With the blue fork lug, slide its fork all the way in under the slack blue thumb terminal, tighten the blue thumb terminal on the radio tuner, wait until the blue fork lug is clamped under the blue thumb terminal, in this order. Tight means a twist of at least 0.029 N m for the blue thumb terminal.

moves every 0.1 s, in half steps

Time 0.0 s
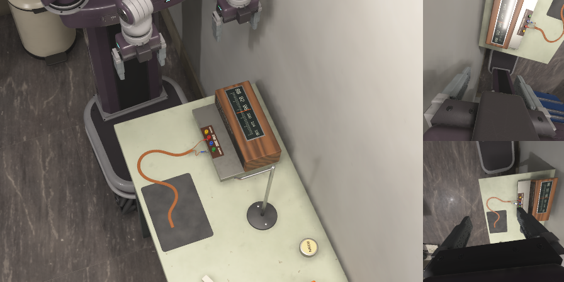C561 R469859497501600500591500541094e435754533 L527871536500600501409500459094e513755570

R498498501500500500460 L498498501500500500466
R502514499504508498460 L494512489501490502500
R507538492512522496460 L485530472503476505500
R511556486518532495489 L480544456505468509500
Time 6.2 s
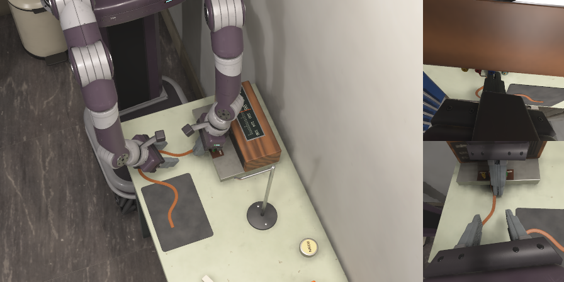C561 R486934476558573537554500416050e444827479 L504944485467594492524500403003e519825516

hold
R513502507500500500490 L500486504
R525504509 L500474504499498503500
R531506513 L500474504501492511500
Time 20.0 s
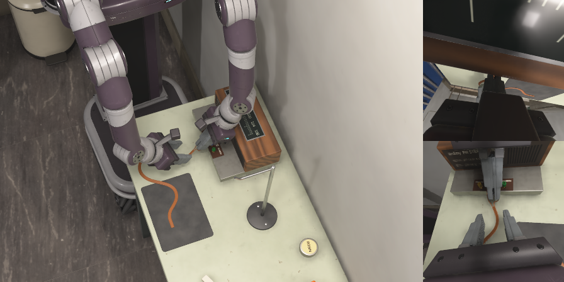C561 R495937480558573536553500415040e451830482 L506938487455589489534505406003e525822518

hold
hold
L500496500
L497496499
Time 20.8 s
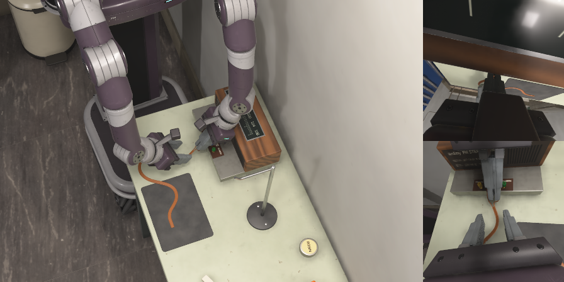C561 R495937480558573536553500415040e451830482 L506938487456589488534505406003e525822518

hold
hold
hold
hold
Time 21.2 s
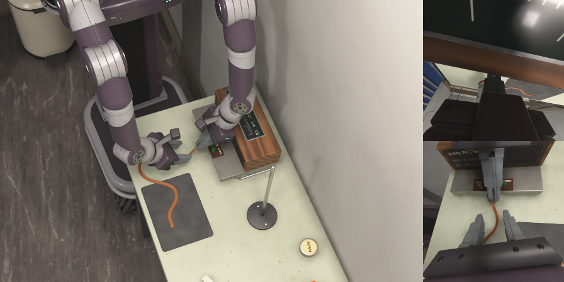C561 R495937480558573536553500415040e451830482 L506938487456589489534505406003e525822518

hold
L498498501
L497498499
hold
hold
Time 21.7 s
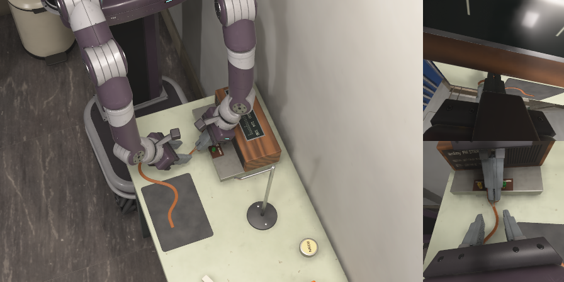C561 R495937480558573536553500415040e451830482 L506938487456589488534505406003e525822518

L500500504
L503500505
hold
hold
hold
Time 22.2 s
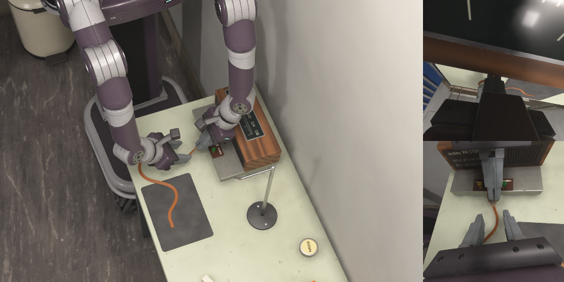C561 R495937480558573536553500415040e451830482 L506939487456589488534505406003e525822518

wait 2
L499498503
L498498501
hold
L498500501
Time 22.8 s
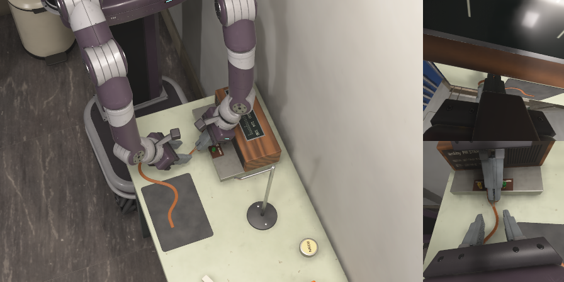C561 R495937480558573536553500415040e451830482 L506939487456589489534505406003e525822518

L500500504
L503498505
hold
L504498503
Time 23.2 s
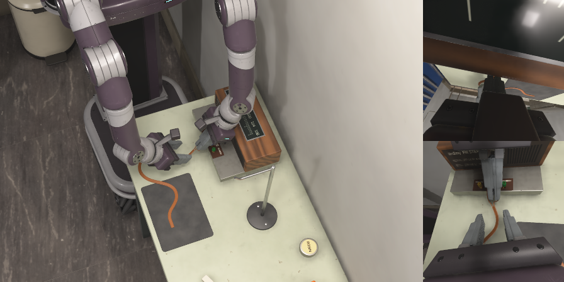C561 R495937480558573536553500415040e451830482 L506939487455589488534505406003e525822518

hold
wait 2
L501498502
L498498501
L496500502
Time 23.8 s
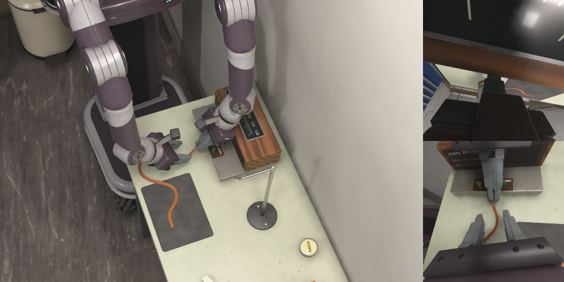C561 R495937480558573536553500415040e451830482 L506939487456589488534505406003e525822518

hold
L502500504
L505498504
hold
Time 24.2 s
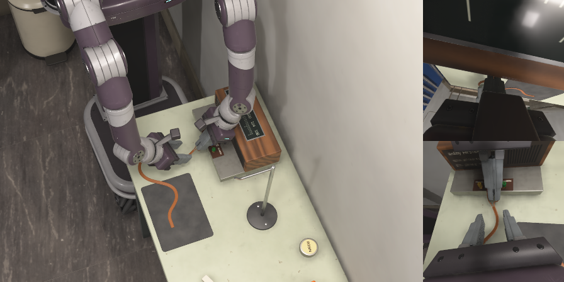C561 R495937480558573536553500415040e451830482 L506939487455589488534505406003e525822518

hold
hold
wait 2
L501498502
L498498501
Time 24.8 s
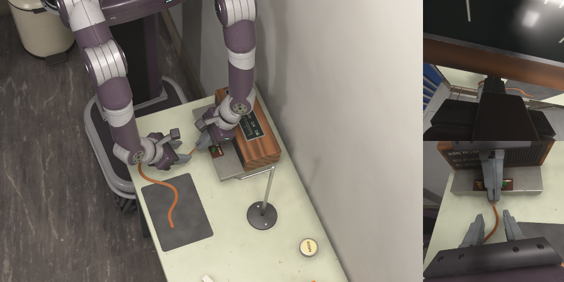C561 R495937480558573536553500415040e451830482 L506939487456589489534505406003e525822518

hold
L498500501
L501500502
L505500504
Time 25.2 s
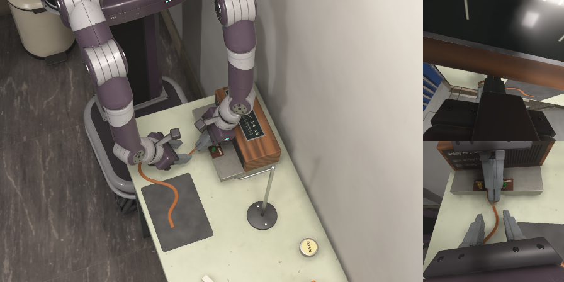C561 R495937480558573536553500415040e451830482 L506939487456589489534505406003e525822518

hold
hold
hold
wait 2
L499500503
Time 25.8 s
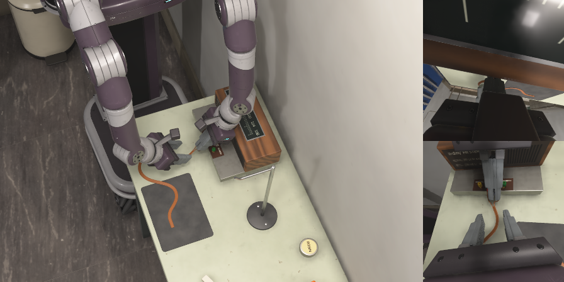C561 R495937480558573536553500415040e451830482 L506939487455589488534505406003e525822518

hold
L496500502
hold
L502500504
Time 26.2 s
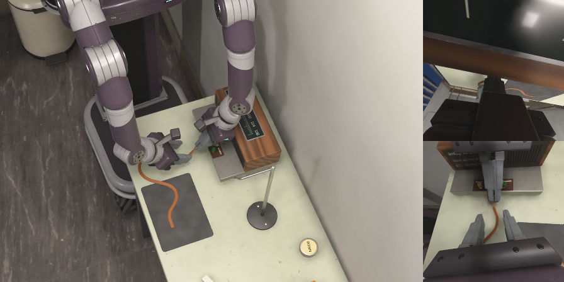C561 R496937480558573536553500415040e451830482 L506939487456589488534505406003e525822518

L505498504
hold
hold
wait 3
L501498502
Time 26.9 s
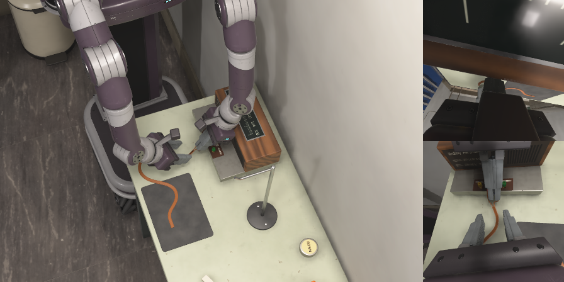C561 R495937480558573536553500415040e451830482 L506939487455589488534505406003e525823518

L498498501
L498496501
L499492503
L502492504
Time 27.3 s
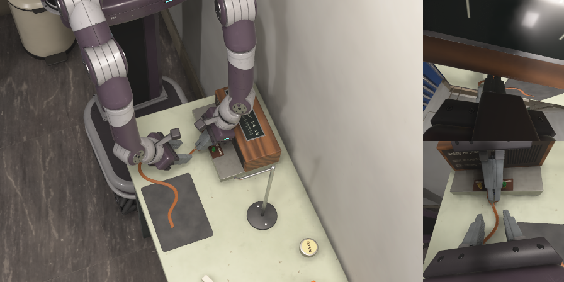C561 R496937480558573536553500415040e451830482 L506939487456589488534505406003e525822518

L504496503
L504498503
hold
hold
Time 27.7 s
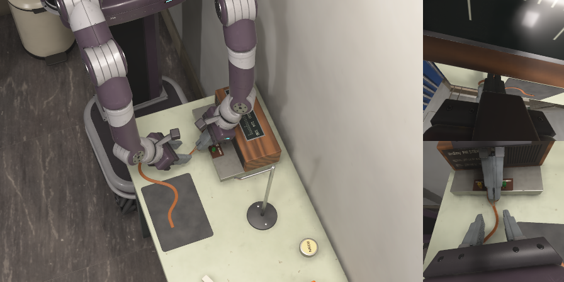C561 R495937480558573536553500415040e451830482 L506938487456589488534505406003e525822518

hold
hold
hold
L499498503
L496498502
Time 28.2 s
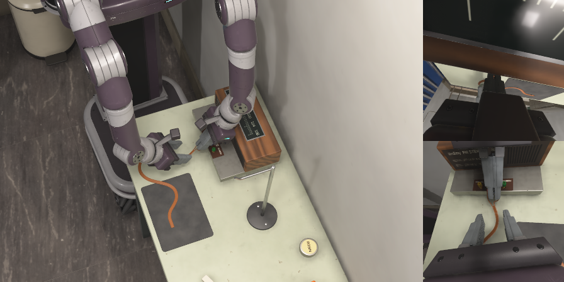C561 R495937480558573536553500415040e451830482 L506938487456589488534505406003e525822518

hold
L498496501
L501496502
L504498503
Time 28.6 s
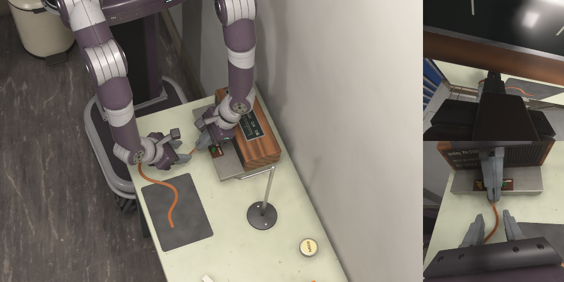C561 R495937480558573536553500415040e451830482 L506938487456589489534505406003e525821518

hold
hold
hold
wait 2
L499498503
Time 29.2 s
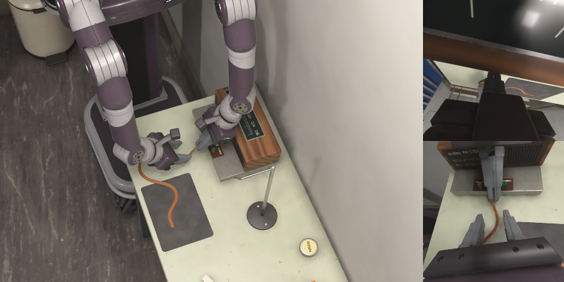C561 R495937480558573536553500415040e451830482 L506938487455589489534505406003e525822518

L498498501
hold
L498498501
L501498502
L505498504
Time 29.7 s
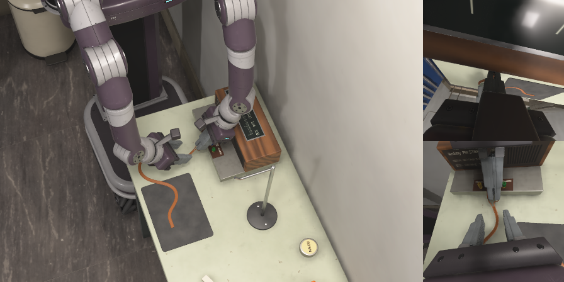C561 R495937480558573536553500415040e451830482 L506938487456589489534505406003e525821518

hold
hold
hold
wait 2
L501498502
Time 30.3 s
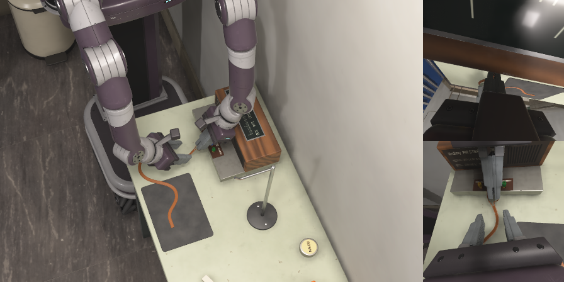C561 R495937480558573536553500415040e451830482 L506938487455589488534505406003e525821518

L498498501502500499500
L496500502507500496500
L496502502512500494500
L496504502516500492500
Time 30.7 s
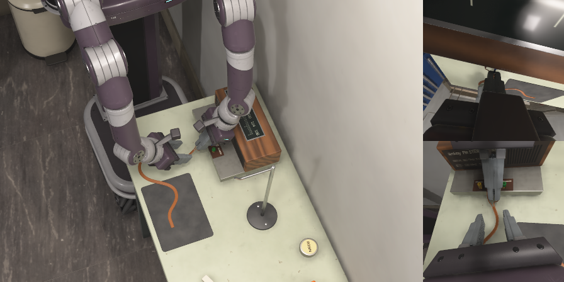C561 R496937480558573536553500415040e451830482 L506938487458590493534509407003e524821517

L498504501516500492500
hold
L499500503503500496500
hold
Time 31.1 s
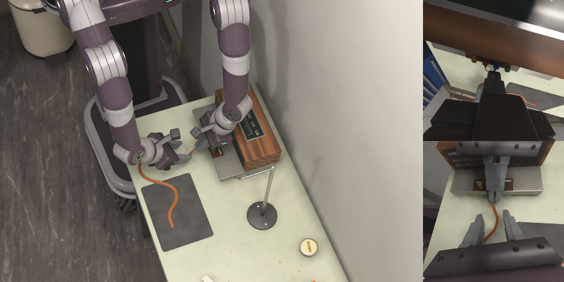C561 R495937480558573536553500415040e451830482 L506939487461592499535514407003e522822515

hold
hold
L504498503
L506498503
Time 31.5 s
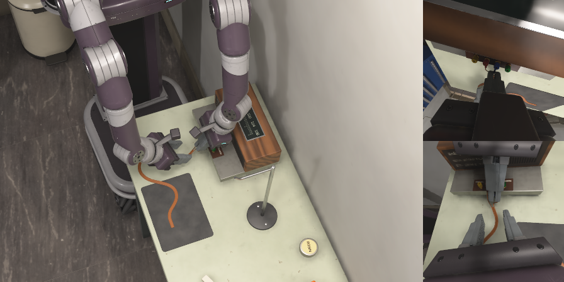C561 R495937480558573536553500415040e451830482 L506939487462592499535514407003e522822515

hold
hold
hold
hold
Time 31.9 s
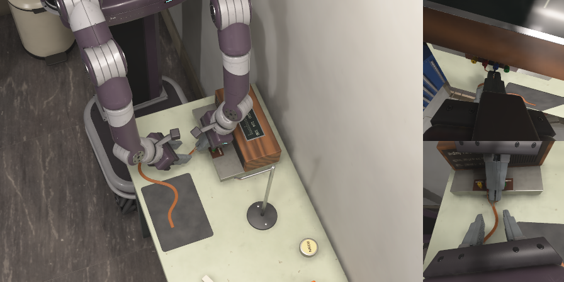C561 R495937480558573536553500415040e451830482 L506939487461592499535514407003e522822515

hold
L497498504
L495498503
hold
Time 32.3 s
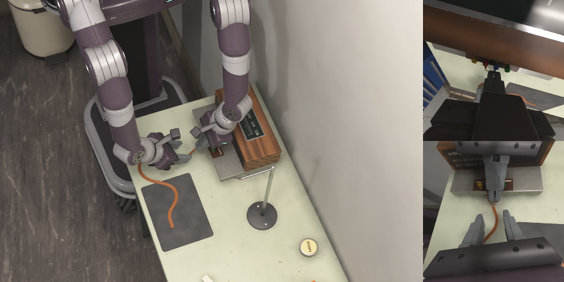C561 R495937480558573536553500415040e451830482 L506939487462592499535514407003e522822515

hold
L504500503
L506500503
hold
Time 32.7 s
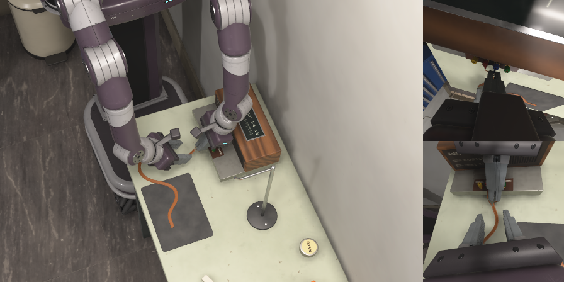C561 R495937480558573536553500415040e451830482 L506939487461592499535514407003e522822515

hold
hold
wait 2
L497498504
L495498503
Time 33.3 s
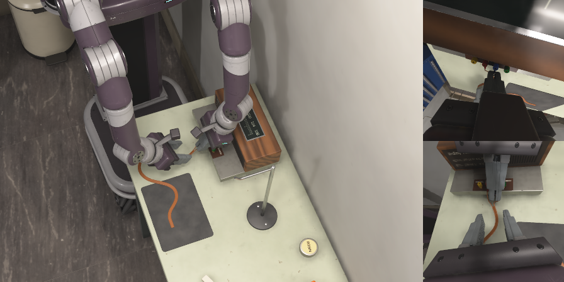C561 R495937480558573536553500415040e451830482 L506939487461592499535514407003e522822515

hold
L498500501
L504500503
L506498503
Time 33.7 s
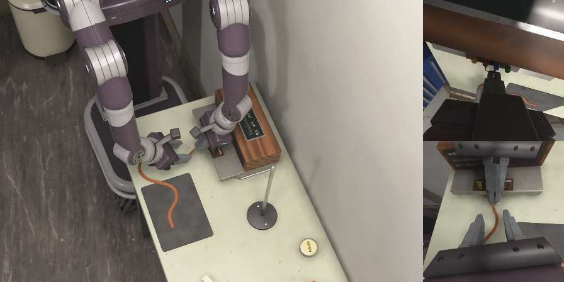C561 R495937480558573536553500415040e451830482 L506939487462592499535514407003e522822515

hold
hold
hold
hold
hold
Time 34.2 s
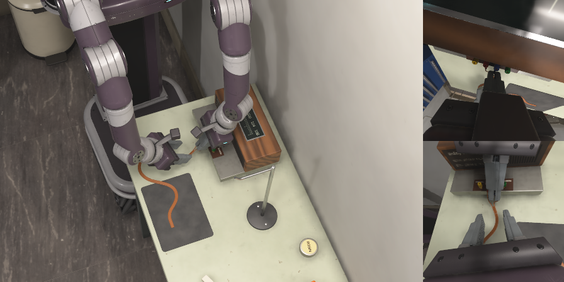C561 R495937480558573536553500415040e451830482 L506939487461592500535514407003e522822515

L497498499505500502500
L495498498509500504500
hold
L499498503503500501500
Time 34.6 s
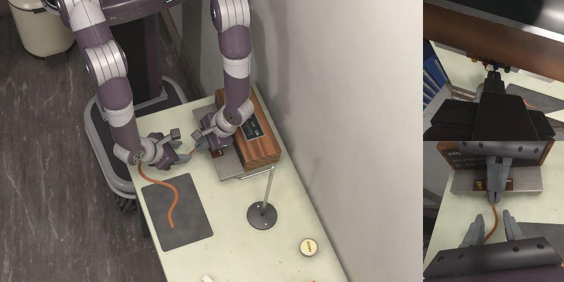C561 R496937480558573536553500415040e451830482 L506939487460591503535519408003e522824515

L503498505
L505498504
L505498504
hold
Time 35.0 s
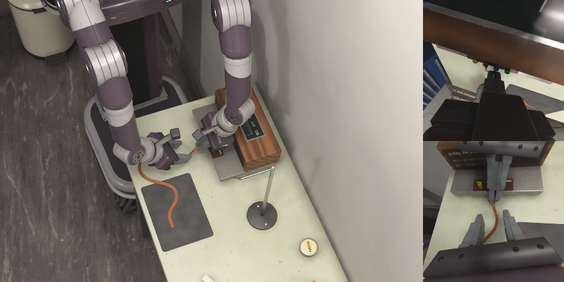C561 R495937480558573536553500415040e451830482 L506939487459591504535519408003e523824515

hold
hold
hold
hold
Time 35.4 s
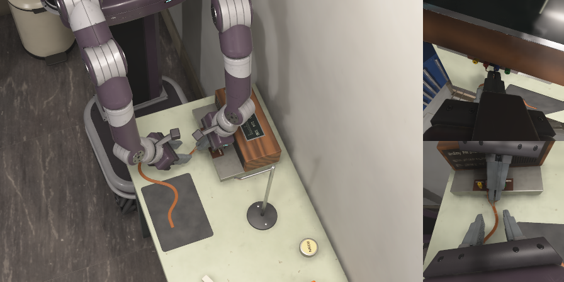C561 R495937480558573536553500415040e451830482 L506939487459591504535519408003e523824515

hold
hold
hold
hold
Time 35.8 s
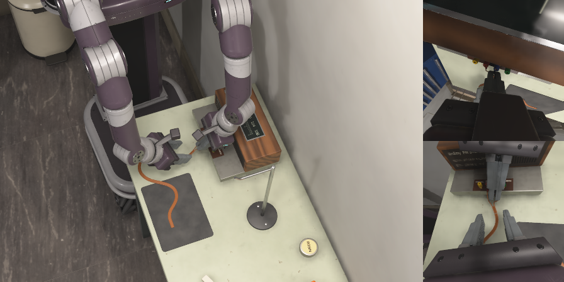C561 R495937480558573536553500415040e451830482 L506939487459591504535519408003e523824515

hold
hold
hold
hold
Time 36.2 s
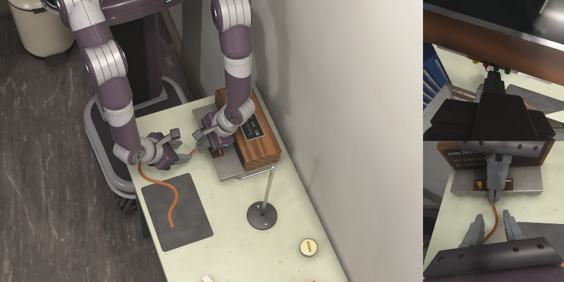C561 R495937480558573536553500415040e451830482 L506939487459591504535519408003e523824515

L503496501
hold
hold
hold
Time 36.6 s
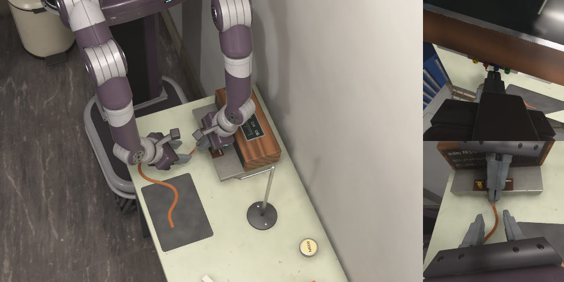C561 R495937480558573536553500415040e451830482 L506939487459591504535519408003e523823515

hold
L497498499
L495498498
hold
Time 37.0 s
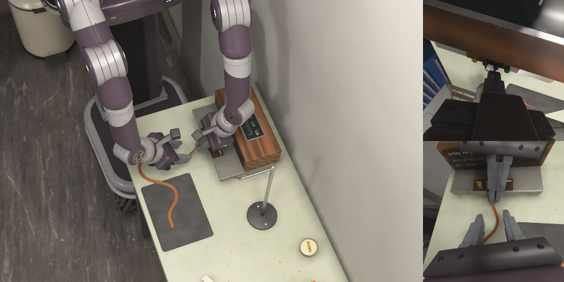C561 R495937480558573536553500415040e451830482 L506939487460591504535519408003e523823515

hold
L502498504
L505498504
hold
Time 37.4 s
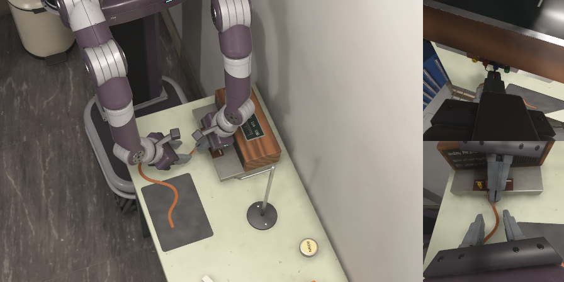C561 R495937480558573536553500415040e451830482 L506939487459591504535519408003e523823515

hold
hold
hold
hold
R486496503 L498500501496502497500
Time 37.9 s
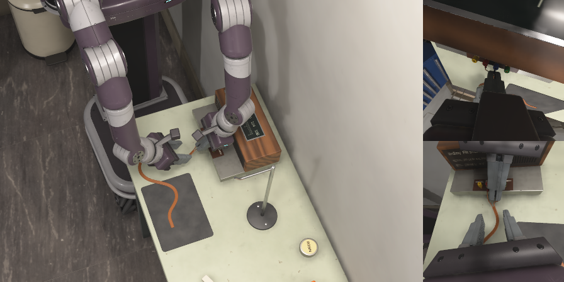C561 R495937480558573536553500415040e451830482 L506939487459591504535519408003e523823515

R470492502 L493500499494506497500
R461490502 L489504497486510494500
R463492503 L488506495478514491500
R476494501 L492510497478514489500
